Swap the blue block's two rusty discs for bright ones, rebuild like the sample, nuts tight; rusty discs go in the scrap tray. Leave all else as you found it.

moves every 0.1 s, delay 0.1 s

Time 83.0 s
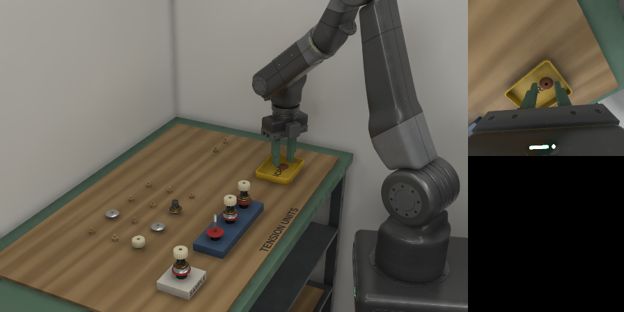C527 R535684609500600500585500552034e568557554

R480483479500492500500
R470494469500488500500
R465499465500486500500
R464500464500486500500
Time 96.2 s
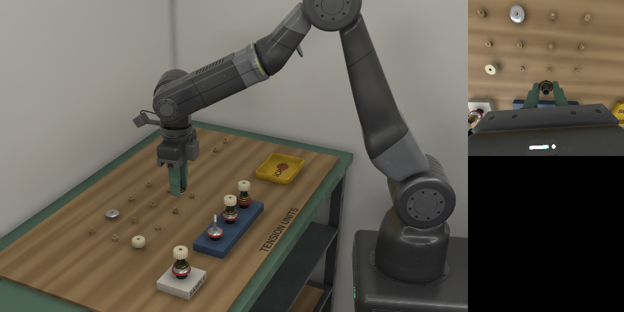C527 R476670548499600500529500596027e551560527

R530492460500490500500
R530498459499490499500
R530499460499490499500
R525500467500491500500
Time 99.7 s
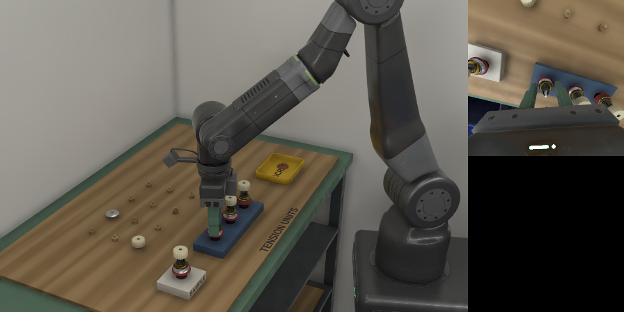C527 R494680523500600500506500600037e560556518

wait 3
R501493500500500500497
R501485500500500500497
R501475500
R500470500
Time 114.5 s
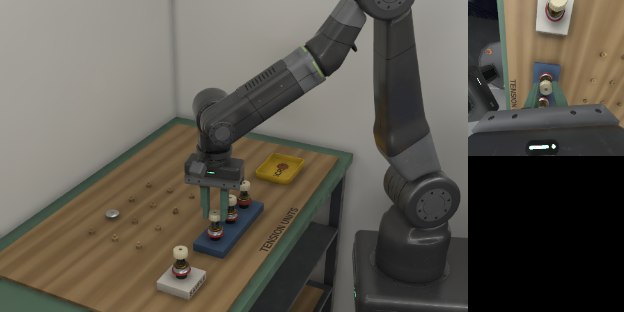C527 R494673523500600500406500535025e565554519

R501500501500551500500
R501500501500540500500
R501500501500523500500
R501500501500508500500
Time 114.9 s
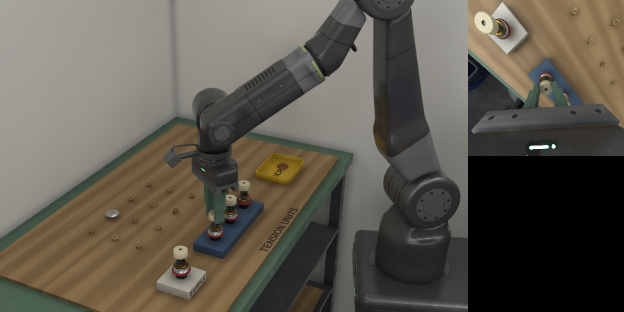C527 R494673523500600500459500591025e565554519

hold
hold
R501500501500489500510
R501500501500475500507
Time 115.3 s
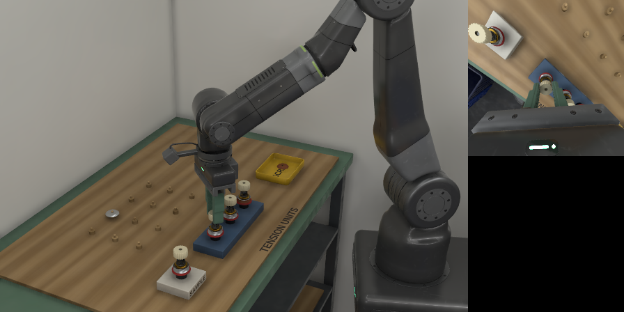C527 R494673523500600500462500593025e565554519

R501500501500459500500
R501500501499447500500
R501500501500441500500
R501500501500440500500
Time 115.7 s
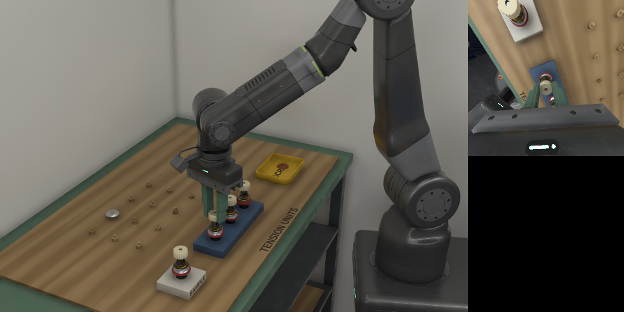C527 R494673523500600500413500549030e565554519

R500499500500440500500
R500499500500441500500
R501500500500441500500
R501500500500441500500
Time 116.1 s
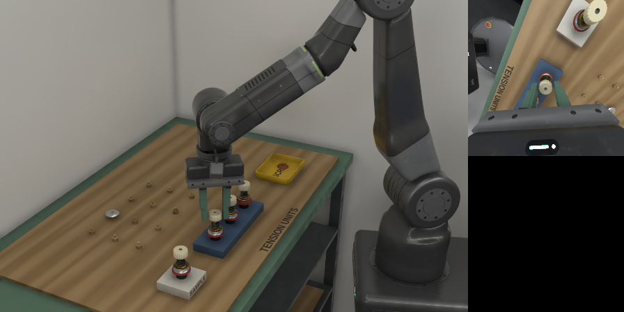C527 R494673523500600500404500473032e565554519

R501499500500441500500
R501499500500441500500
R501500500500441500500
R500500500500441500500
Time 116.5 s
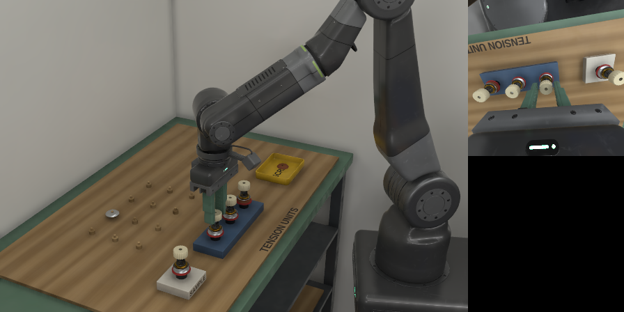C527 R494673523500600500462500408032e565554519

R500499500500441500500
R501499500500442500500
R501500501500442500500
R501500501500441500500
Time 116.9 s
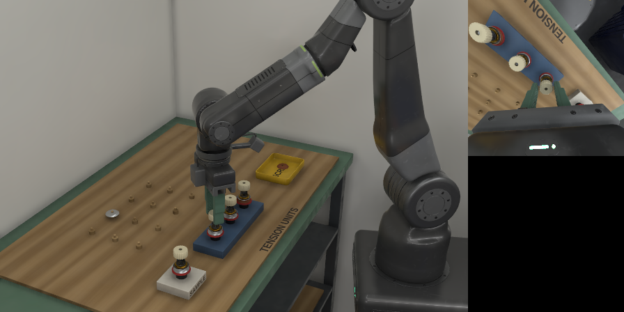C527 R494673523500600500557500418032e565554519

R501499500500441500500
R501499500500441500500
R501500500500441500500
R500500500500441500500
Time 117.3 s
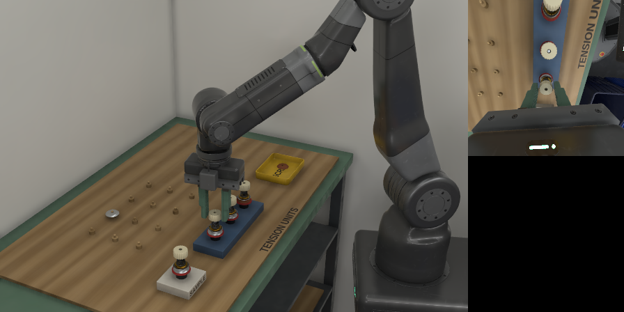C527 R494673523500600500598500482032e565554519

R500499500500441500500
R501499500500443500500
R501500500499449501500
R501500500499461501481
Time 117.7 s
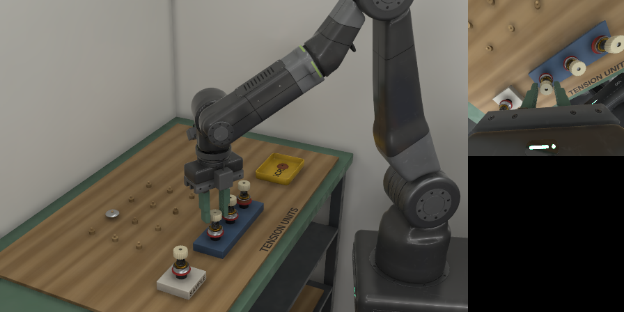C527 R494673523500600500569500572032e565554519

R501499501500488500500
R501499501500515500500
R500500500500538500500
R501500500500553500500
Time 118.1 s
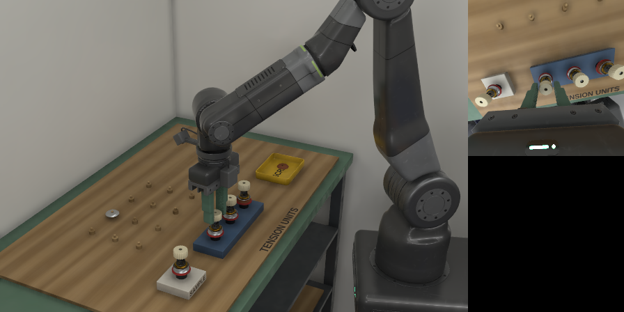C527 R494673523500600500560500580032e565554519

R501500500500558500500
R501500500500558499500
R501500500500559499500
R500500500500559500500
